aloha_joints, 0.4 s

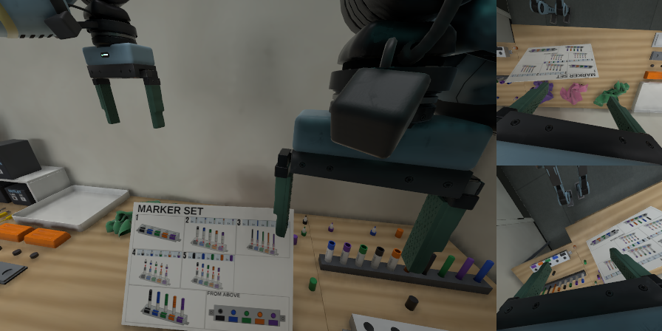R joints 137 9 -64 95 -64 115 -84, 366 -4 411, 0 0 -100, 0 100 0, 110. L joints 4 141 41 73 134 -107 19, 465 374 490, 0 0 -100, 0 100 0, 110. Torso joints 412. Base. Head 21 24. Camera 198 34 553, 86 33 -40, 36 -93 0
[0.071, 2.466, 0.707, 1.278, 2.343, -1.871, 0.327, 1.00, 2.396, 0.161, -1.122, 1.651, -1.122, 2.011, -1.464, 1.00, 0.412, 0.000, 0.000, 0.000, 0.363, 0.412]

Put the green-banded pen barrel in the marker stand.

[0.074, 2.467, 0.708, 1.281, 2.344, -1.871, 0.330, 1.00, 2.396, 0.164, -1.120, 1.656, -1.120, 2.011, -1.462, 1.00, 0.412, 0.047, 0.042, 0.014, 0.364, 0.412]
